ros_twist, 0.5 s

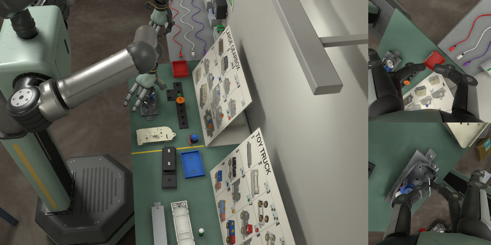R 378 76 61, -25 -22 -94, -66 -68 33, 0, tips 0 -10 146, 23 90 139, 0 8 147, -23 88 139. L 480 342 173, -3 -2 -100, 78 62 -4, 14, tips 0 17 129, 23 -102 130, 0 -15 131, -23 -103 129. Base. Camera 445 -957 1251, 6 60 -80, 99 -10 0

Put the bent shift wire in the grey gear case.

right_twist: {linear: {x: 0.001, y: 0.000, z: -0.007}, angular: {x: 0.00, y: 0.00, z: 0.00}}
right_gripper: {position: 0.000}
right_thumb: {thumb_x: 0.000, thumb_y: 0.000, thumb_z: 0.000}
right_index: {index_x: 0.000, index_y: 0.000, index_z: 0.000}
right_middle: {middle_x: 0.000, middle_y: 0.000, middle_z: 0.000}
right_ring: {ring_x: 0.000, ring_y: 0.000, ring_z: 0.000}
left_twist: {linear: {x: 0.000, y: 0.000, z: 0.000}, angular: {x: 0.00, y: 0.00, z: 0.00}}
left_gripper: {position: 0.014}
left_thumb: {thumb_x: 0.000, thumb_y: 0.000, thumb_z: 0.000}
left_index: {index_x: 0.000, index_y: 0.000, index_z: 0.000}
left_middle: {middle_x: 0.000, middle_y: 0.000, middle_z: 0.000}
left_ring: {ring_x: 0.000, ring_y: 0.000, ring_z: 0.000}
cmd_vel: {linear: {x: 0.000, y: 0.000}, angular: {z: 0.000}}
